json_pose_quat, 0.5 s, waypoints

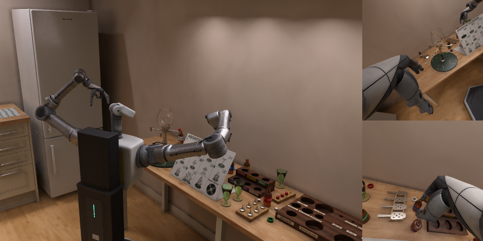R 500 -495 1039, 17 20 -96, 76 -64 0, 16, tips 15 28 134, 16 74 136, 6 47 80, -11 44 71. L 343 352 1223, -9 -15 -98, -85 53 0, 99, tips 9 6 133, 26 -109 135, 7 -109 135, -11 -44 72. Base. Camera -1351 -1042 1782, 87 39 -30, 42 -91 3
{"right": {"position": [0.500, -0.495, 1.039], "rotation": [0.058, -0.899, -0.418, -0.120], "gripper": 0.016, "thumb": [0.015, 0.028, 0.134], "index": [0.016, 0.074, 0.136], "middle": [0.006, 0.047, 0.080], "ring": [-0.011, 0.044, 0.071]}, "left": {"position": [0.343, 0.352, 1.223], "rotation": [0.078, 0.484, -0.870, 0.044], "gripper": 0.099, "thumb": [0.009, 0.006, 0.133], "index": [0.026, -0.109, 0.135], "middle": [0.007, -0.109, 0.135], "ring": [-0.011, -0.044, 0.072]}, "base": [0.000, 0.000, 0.000]}

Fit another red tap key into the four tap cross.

{"right": {"position": [0.454, -0.682, 0.981], "rotation": [0.035, -0.955, -0.268, -0.126], "index": [0.016, 0.073, 0.136]}, "left": {"thumb": [0.009, 0.007, 0.133]}}
